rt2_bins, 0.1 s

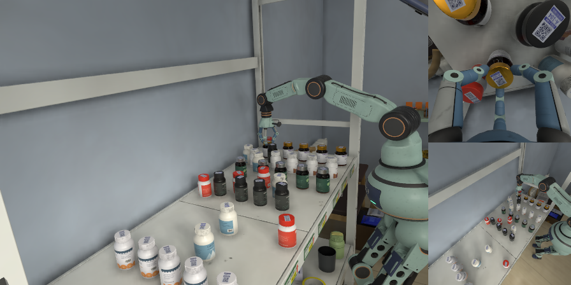R 475 -477 91, 0 0 -100, 96 27 0, 41, tips 0 -29 146, 25 15 146, -24 15 145. Base. Camera 588 1271 601, 11 -96 -27, -99 -9 -8

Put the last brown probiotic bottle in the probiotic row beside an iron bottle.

0 128 128 127 128 128 128 207 128 121 131 136 133 133 120 132 133 128 128 128
